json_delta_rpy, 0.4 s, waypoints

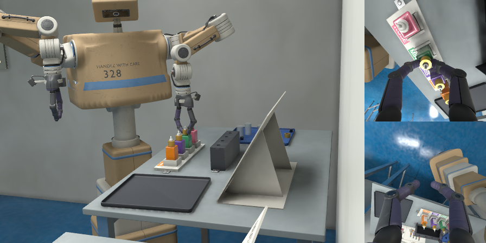R 269 -327 1071, 0 0 -100, -92 40 0, 23, tips 0 -20 146, 0 20 146. L 307 155 952, 0 0 -100, 95 32 0, 18, tips 0 19 145, 0 -16 146. Base. Camera 1822 -567 1357, -88 41 -21, 43 90 -5

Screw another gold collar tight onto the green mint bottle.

{"right": {"position": {"x": 0.1, "y": 0.0, "z": 0.0}, "rotation": {"roll": -0.1, "pitch": 0.0, "yaw": 0.0}, "index": {"index_x": 0.0, "index_y": -0.1, "index_z": 0.1}}, "left": {"position": {"x": -0.8, "y": 0.4, "z": -1.5}, "rotation": {"roll": 0.0, "pitch": 0.1, "yaw": -52.5}, "grip": 0.03, "thumb": {"thumb_x": 0.0, "thumb_y": -14.2, "thumb_z": -5.5}, "index": {"index_x": 0.0, "index_y": 20.3, "index_z": -8.9}}}
